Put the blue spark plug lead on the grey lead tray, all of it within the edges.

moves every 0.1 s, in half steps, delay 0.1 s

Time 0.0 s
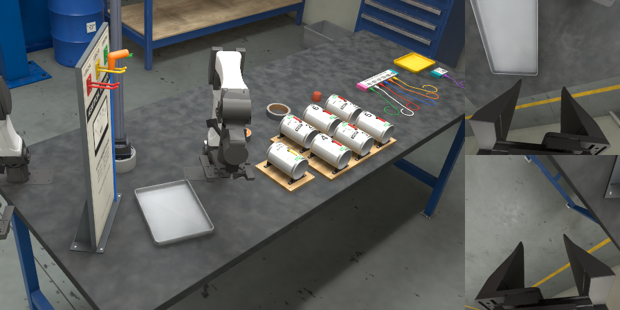C536 R379732478501600502599499515075 L515719528499600501599501515075

hold
L496492500496502502500
L488480501490506503500
L476460499479510508500
L462436497464516512500
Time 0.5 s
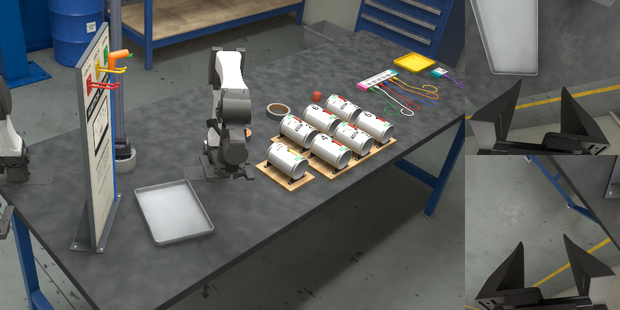C536 R379732478501600502599499515075 L514719528499600500599501515075

L450412496452522516500
L442394493443528519500
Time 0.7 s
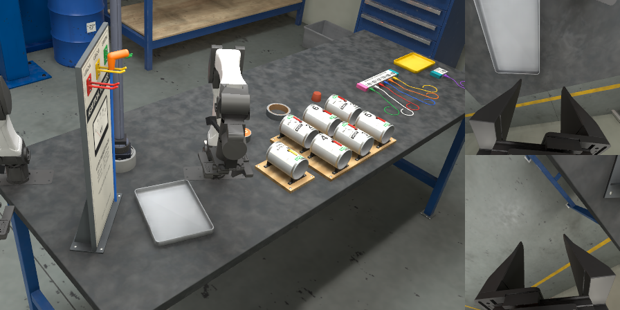C536 R379732478501600502599499515075 L513717529497600495599504512075

L438388493441530521500
L438390495445532522500
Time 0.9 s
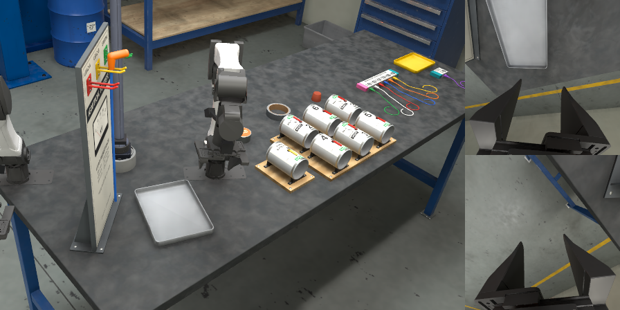C536 R379732478501600502599499515075 L509710528493598482599508507075

L436392496447532522500
L436390498447532522500
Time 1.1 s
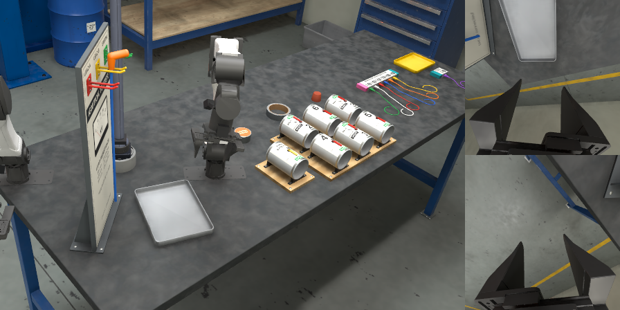C536 R379732478501600502599499515075 L505702528487595470599513499075

L436388498447532522500
L436386500445532522500
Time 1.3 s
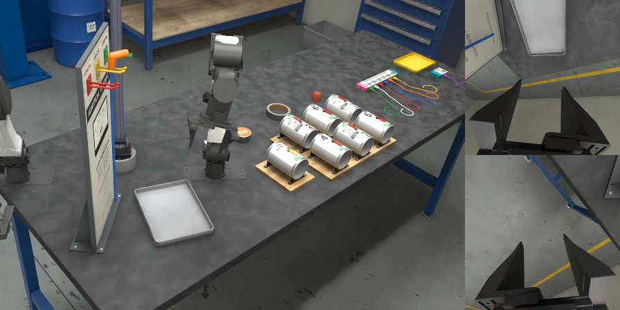C536 R379732478501600502599499515075 L502696528481590461598516491075

L436384498443532521500
L436382498443532521500
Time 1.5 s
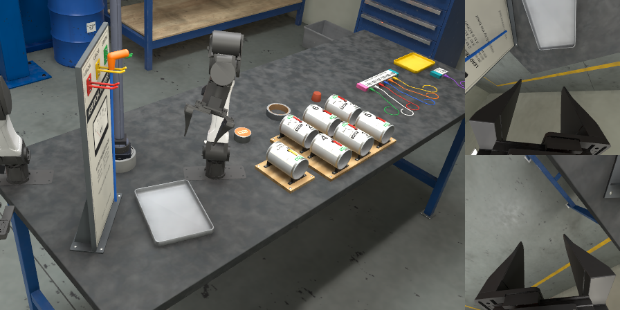C536 R379732478501600502599499515075 L498689528475584453597519483075

L436382498443532521500
L436378496441532521500
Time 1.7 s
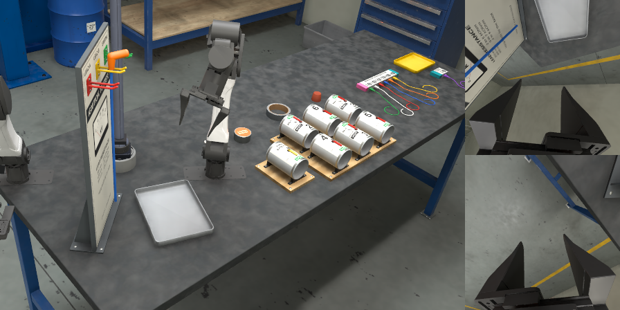C536 R379732478501600502599499515075 L494682529468577445595521475075

L438378499441532521500
L438376499441532521500
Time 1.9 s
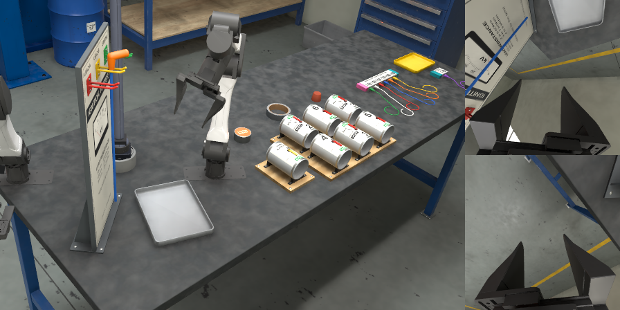C536 R379732478501600502599499515075 L490675529461569439592522467075

L439372501439532521500
L437370501439534521500
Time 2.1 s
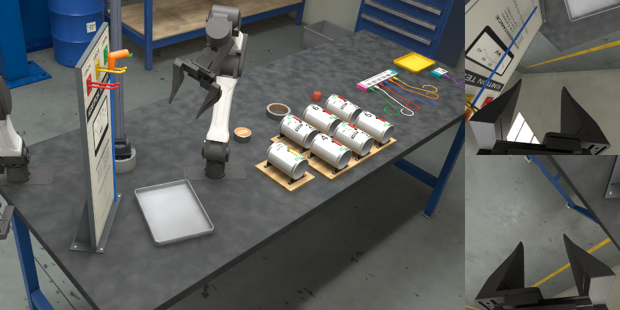C536 R379732478501600502599499515075 L487668529455560434589522459075

L437366503439534521500
L439364505439534523500
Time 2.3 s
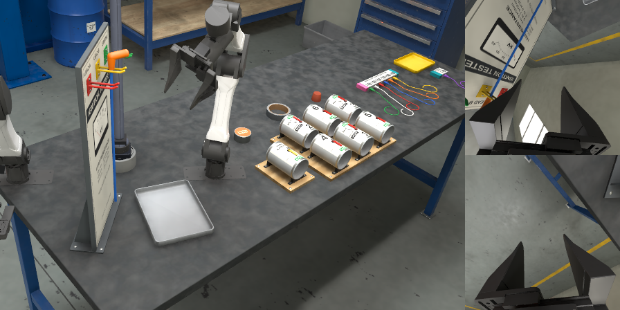C536 R379732478501600502599499515075 L483661529448550431585520451075

L441362507437532523500
L441360509437532523500
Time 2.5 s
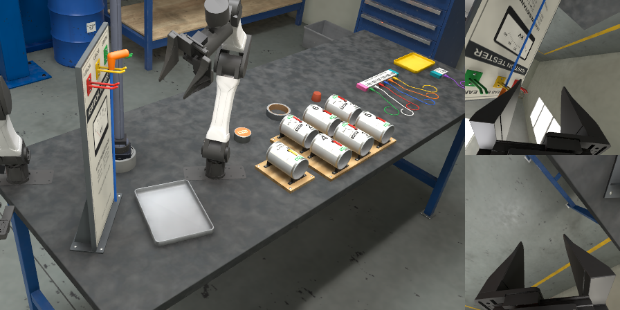C536 R379732478501600502599499515075 L479653529441539429580518443075

L442358511437532521500
L444356513437530521500
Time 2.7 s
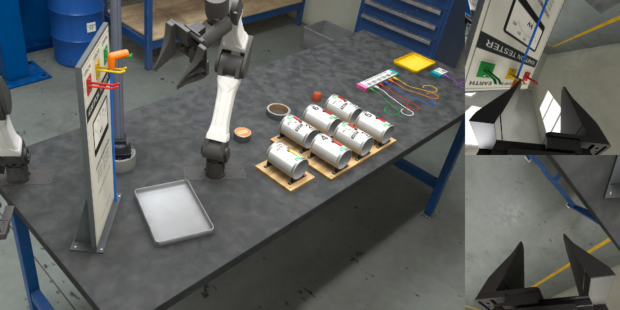C536 R379732478501600502599499515075 L475646530435529430576514436075

L452368512443526519500
L461392509452522516500
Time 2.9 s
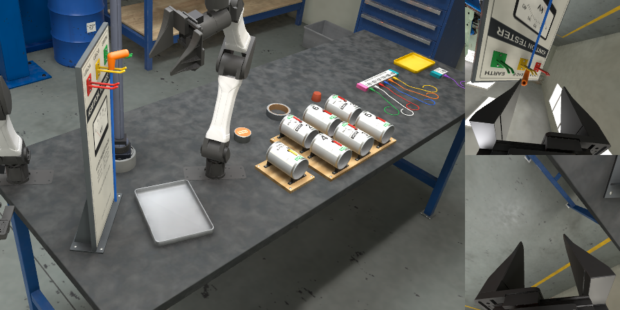C536 R379732478501600502599499515075 L472638531430517431571510430075

L471422505464516512500
L480446502
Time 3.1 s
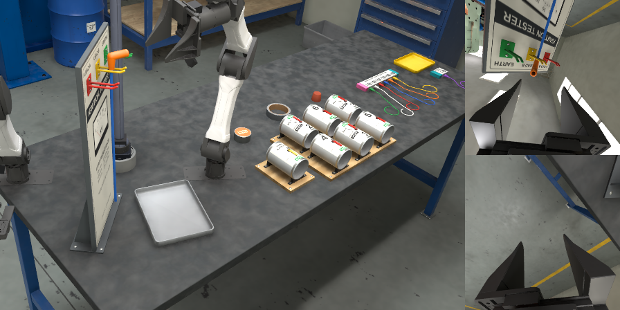C536 R379732478501600502599499515075 L469631532426508433567506426075

hold
hold
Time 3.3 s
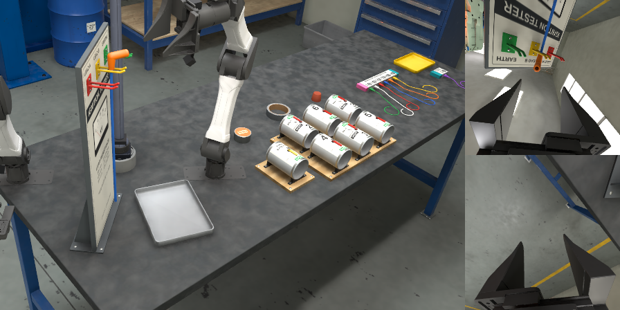C536 R379732478501600502599499515075 L468629532425504434566504425075

L490478501
L476486497490504499500
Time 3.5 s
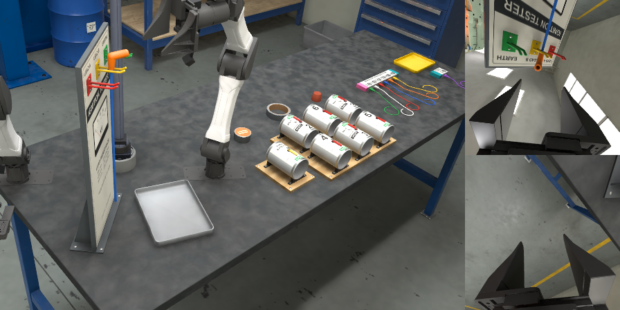C536 R379732478501600502599499515075 L468628531424503435566503425075

L459494491490502499500
L442502479490498497500
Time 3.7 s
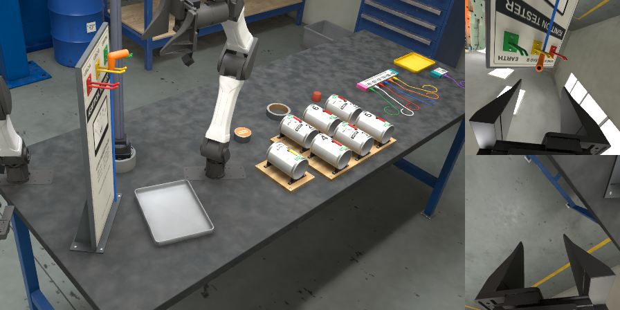C536 R379732478501600502599499515075 L467628532423503436564503423075

L436508462493492495500
L439516440493486491500
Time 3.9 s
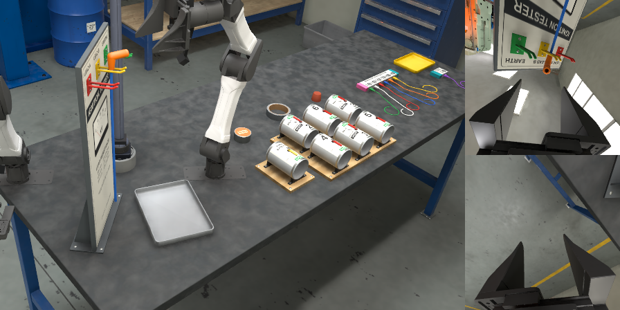C536 R379732478501600502599499515075 L462628533421502439561502421075

L442516427493482491500
L449510421491482491500
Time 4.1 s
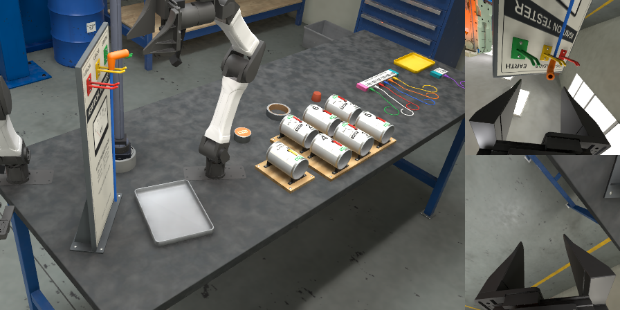C536 R379732478501600502599499515075 L457629531422503438562501421075

L454502430487484492475
L460492443485488494500
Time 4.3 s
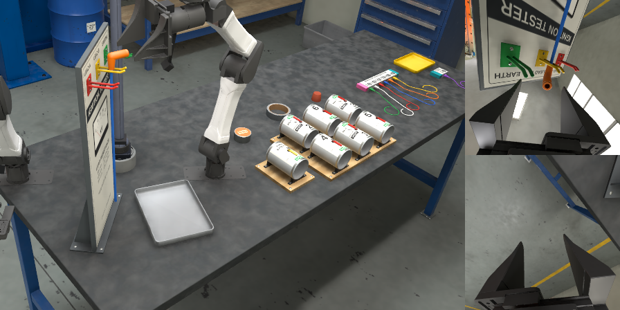C536 R379732478501600502599499515075 L453631525424506436565499424071

L467484456482490498500
L474480465
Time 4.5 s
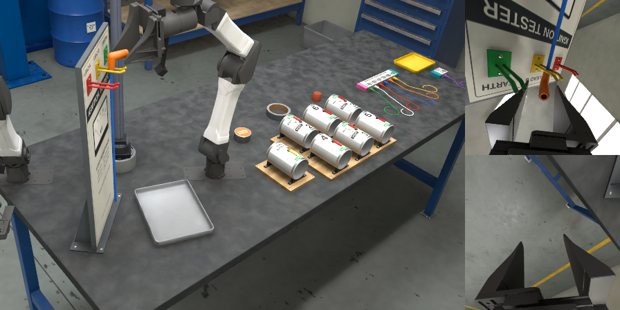C536 R379732478501600502599499515075 L450633522425507434566497425050

L481480474
L488484480
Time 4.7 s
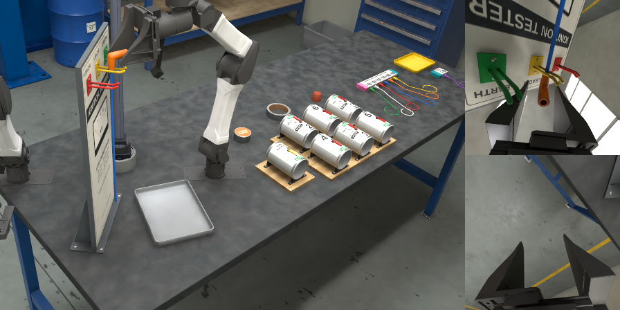C536 R379732478501600502599499515075 L448632520426506433567495426050

hold
L491494489494498501500
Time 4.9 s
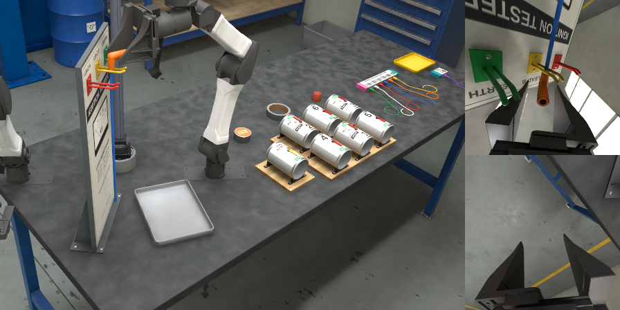C536 R379732478501600502599499515075 L448631519427503432568494427050

hold
L491502491496498500460
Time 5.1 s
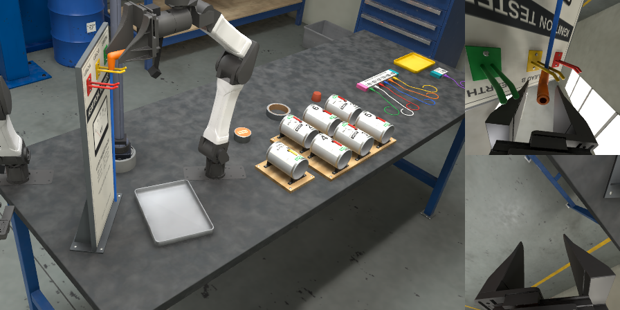C536 R379732478501600502599499515075 L448630519427502432568494427050

L491504493496498500460
L491504493496500500460
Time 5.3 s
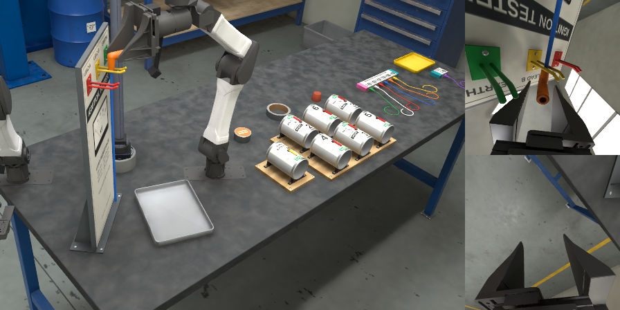C536 R379732478501600502599499515075 L448630518427502431568494427032

L493504493498500498478
L495502495498500498500
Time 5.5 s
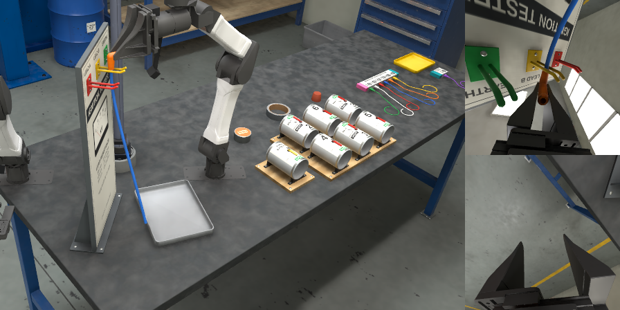C536 R379732478501600502599499515075 L447630518427501431569493428013

L504492497498498498500
L517478496498494500500
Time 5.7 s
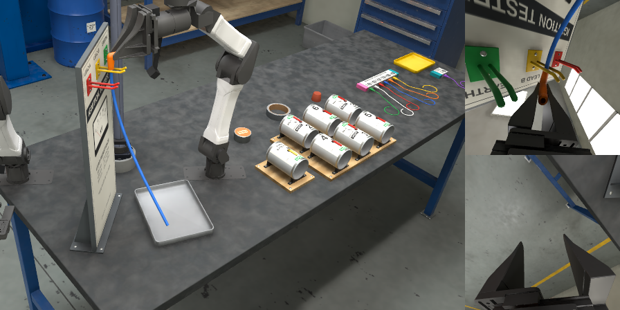C536 R379732478501600502599499515075 L447630518427501431569493428012

L531470496498490500500
L547462496498486500500
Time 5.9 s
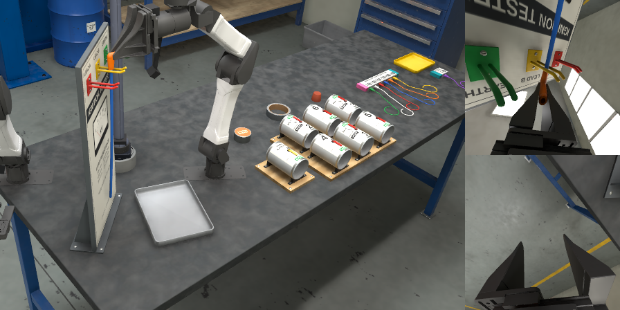C536 R379732478501600502599499515075 L448630518428502431569494428010

L565468494498482500500
L580482487500478498500
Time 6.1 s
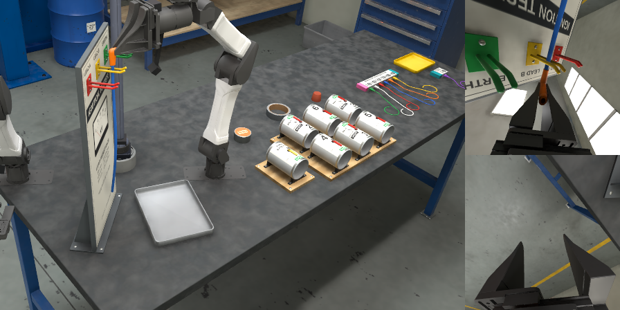C536 R379732478501600502599499515075 L450626518429500430570493429010

L591502481502476496500
L599516478505476495500
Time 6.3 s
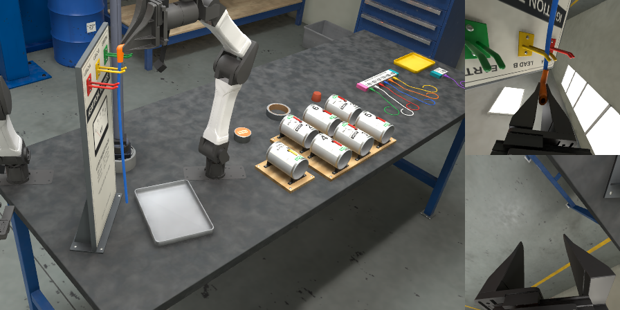C536 R379732478501600502599499515075 L455625516433500426574493433010

L610520477502476496500
L618528470503472494500
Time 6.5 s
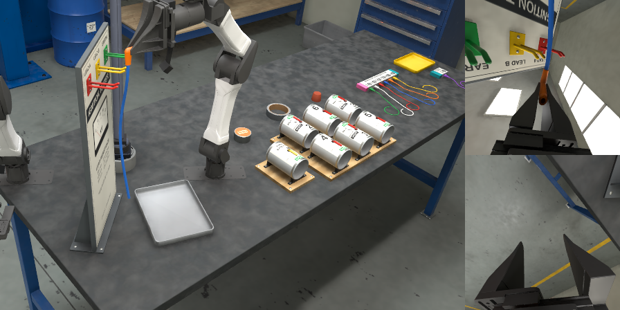C536 R379732478501600502599499515075 L461625515436501423577494436010

L598540473505480495500
L576542475505486495500
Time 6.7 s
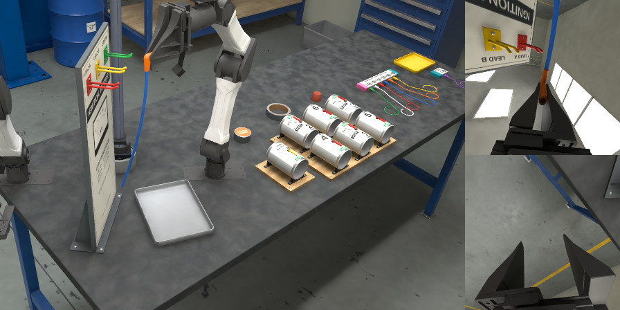C536 R379732478501600502599499515075 L471627512444501417583494444010

L557542477503490494500
L545534477500492496500
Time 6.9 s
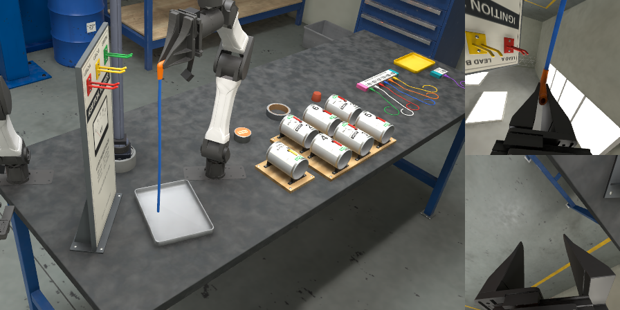C536 R379732478501600502599499515075 L477631510449505414586494449010

L537522480496492498500
L530510483494494499500
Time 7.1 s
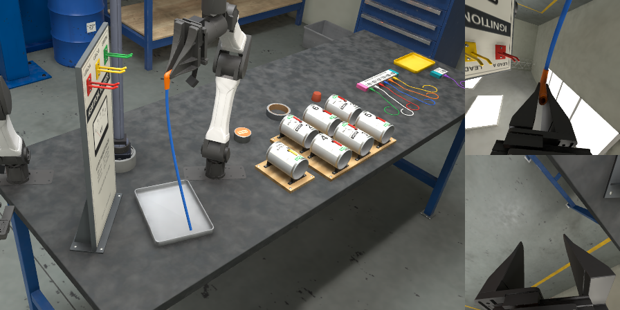C536 R379732478501600502599499515075 L480635508452508413587495451010

L522496488
hold
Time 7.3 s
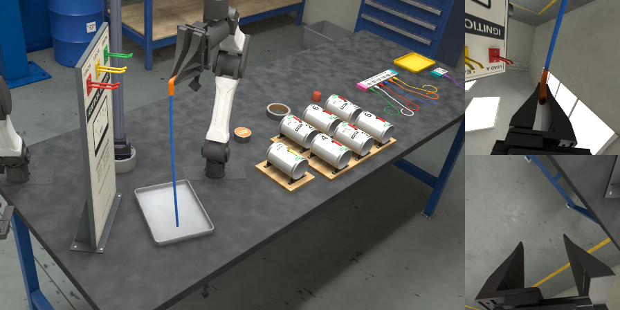C536 R379732478501600502599499515075 L483638506454509412588495453010

L504484498
hold
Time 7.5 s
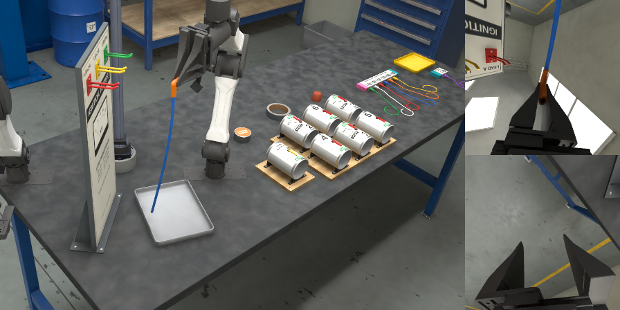C536 R379732478501600502599499515075 L484638506454509411589495454010

hold
hold
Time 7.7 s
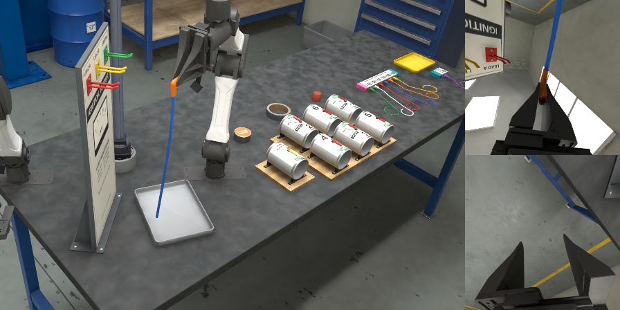C536 R379732478501600502599499515075 L484637506454508412588495453010

L502488502
hold
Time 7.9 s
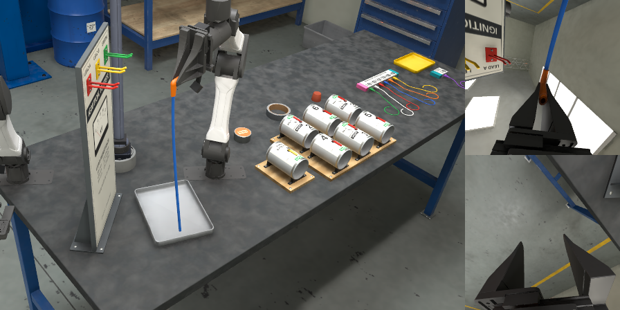C536 R379732478501600502599499515075 L484637505454508412588495453010

hold
L502488502492500499500
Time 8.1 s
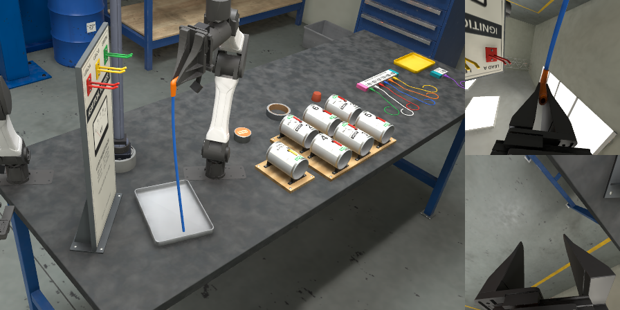C536 R379732478501600502599499515075 L484637506454508412588495453010

hold
hold
